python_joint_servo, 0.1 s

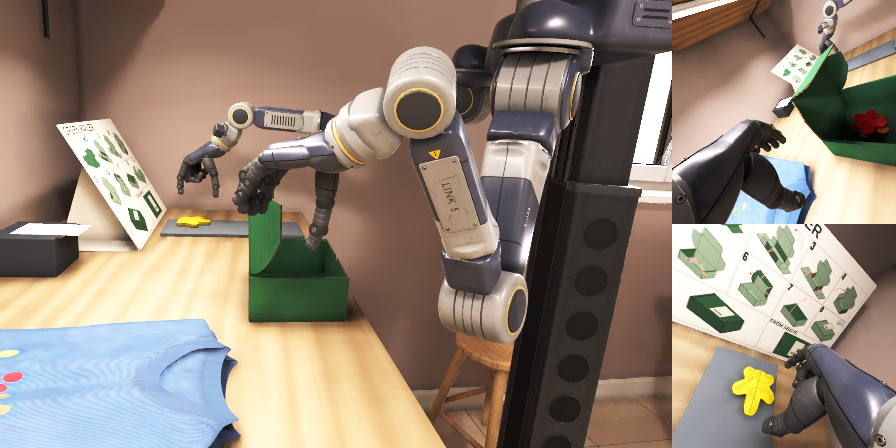R joints 30 74 -64 36 55 -55 8, 734 -334 97, 0 0 -100, 100 -7 0, 55, tips 15 -1 124, 15 94 125, 6 43 74, -10 40 66, -21 39 59. L joints 60 30 -11 114 66 -109 -39, 407 333 193, 26 -17 -95, -80 51 -31, 78, tips 15 0 125, 21 -93 126, 4 -93 126, -12 -94 121, -27 -93 108. Torso joints 554. Base. Camera 331 908 331, 2 -97 -23, -100 -4 7
right.servo_j([0.525, 1.296, -1.113, 0.636, 0.963, -0.964, 0.131])
right.gripper.move(0.055)
right.move_thumb(0.015, -0.001, 0.124)
right.move_index(0.015, 0.094, 0.125)
right.move_middle(0.006, 0.043, 0.074)
right.move_ring(-0.010, 0.040, 0.066)
right.move_little(-0.021, 0.039, 0.059)
left.servo_j([1.042, 0.521, -0.190, 1.982, 1.156, -1.906, -0.672])
left.gripper.move(0.078)
left.move_thumb(0.015, 0.000, 0.125)
left.move_index(0.021, -0.093, 0.126)
left.move_middle(0.004, -0.093, 0.126)
left.move_ring(-0.012, -0.094, 0.121)
left.move_little(-0.027, -0.093, 0.108)
torso.move(0.554)
base.move(0.000, 0.000, 0.000)

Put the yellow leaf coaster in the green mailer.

right.servo_j([0.485, 1.289, -1.113, 0.597, 0.952, -0.939, 0.141])
right.move_thumb(0.015, -0.002, 0.124)
right.move_middle(0.006, 0.044, 0.074)
left.servo_j([1.042, 0.522, -0.190, 1.980, 1.155, -1.905, -0.673])
left.gripper.move(0.077)
left.move_index(0.021, -0.092, 0.126)
left.move_middle(0.004, -0.092, 0.126)
left.move_little(-0.028, -0.095, 0.107)
